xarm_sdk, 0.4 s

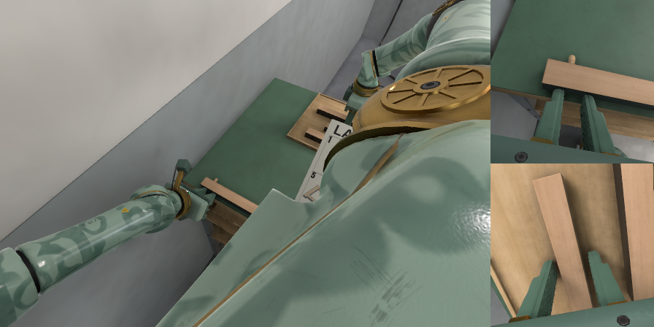R 177 -738 27, -1 -2 -100, -8 100 -2, 36. L 362 -238 17, 7 -66 -75, -99 -11 1, 20. Base. Head -52 54. Camera 84 -58 604, 36 -45 -81, -78 -62 0
right.set_servo_cartesian([176.9, -737.9, 26.7, -179.1, -0.5, -175.5])
right.set_gripper_position(278)
left.set_servo_cartesian([361.6, -238.2, 17.1, 179.5, -41.2, -83.6])
left.set_gripper_position(155)
base.move(0.0, 0.0, 0.0)
head.move(-51.5, 54.4)

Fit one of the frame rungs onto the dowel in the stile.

right.set_servo_cartesian([176.8, -738.1, 26.4, -179.1, -0.5, -175.5])
right.set_gripper_position(0)
left.set_servo_cartesian([361.6, -238.1, 17.2, 179.5, -41.2, -83.6])
base.move(0.1, 0.0, 0.0)
